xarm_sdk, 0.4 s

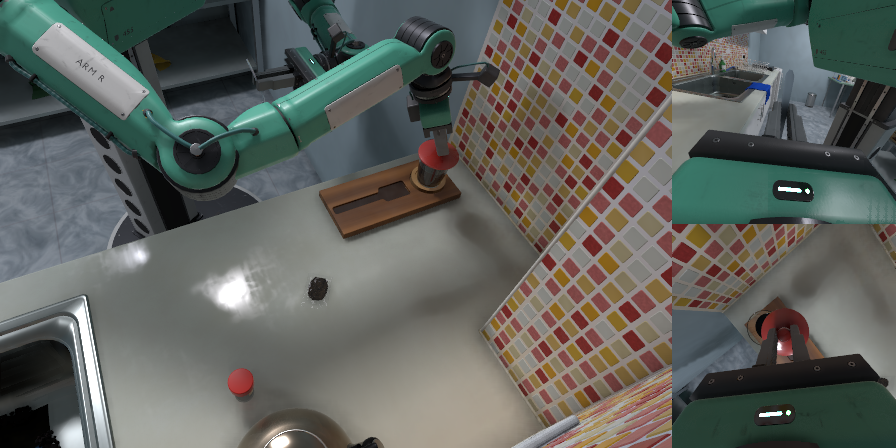R 657 152 165, 31 19 -93, 51 -86 0, 20. L 308 57 191, -47 -88 8, -88 47 0, 10. Base. Camera 809 -491 755, -28 51 -81, 83 56 7
right.set_servo_cartesian([657.5, 151.9, 164.9, -179.9, -21.5, 30.8])
right.set_gripper_position(154)
left.set_servo_cartesian([307.7, 57.3, 190.8, 2.5, -85.2, 59.6])
left.set_gripper_position(76)
base.move(0.0, 0.0, 0.0)

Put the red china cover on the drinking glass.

right.set_servo_cartesian([648.7, 183.3, 158.9, -180.0, -18.6, 30.9])
right.set_gripper_position(117)
left.set_servo_cartesian([307.7, 57.4, 190.8, 3.1, -85.3, 59.0])
left.set_gripper_position(56)
